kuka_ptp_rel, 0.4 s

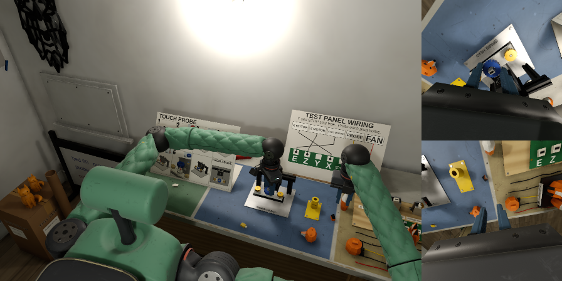R joints 138 95 -113 119 -81 113 -146, 504 -616 166, 0 0 -100, -12 -99 0, 23. L joints 95 -5 -82 94 95 -97 -138, 566 -341 105, 0 0 -100, 84 54 0, 39. Torso joints 509. Base. Camera -412 -417 1078, 76 25 -60, 27 -96 -5

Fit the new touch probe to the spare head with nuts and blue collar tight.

L: PTP_REL {A1 0.00, A2 0.00, A3 -0.03, A4 -0.03, A5 0.05, A6 0.03, A7 -1.63}
L: GRIP(53.7)
